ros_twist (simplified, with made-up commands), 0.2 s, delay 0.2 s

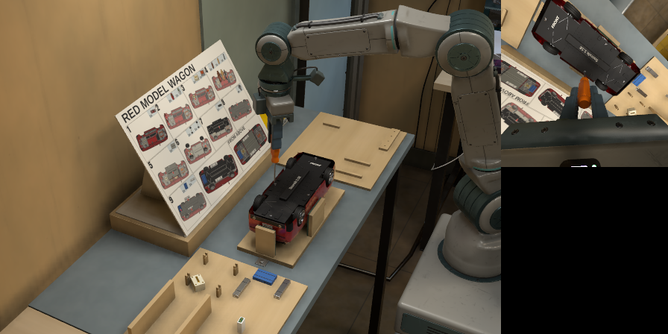R 498 138 219, 1 0 -100, -68 73 0, 17. Camera -48 1219 983, 40 -72 -57, -88 -48 -2

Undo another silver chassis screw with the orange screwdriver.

twist: {linear: {x: -0.003, y: 0.001, z: -0.015}, angular: {x: 0.00, y: 0.00, z: 0.63}}
gripper: {position: 0.000}
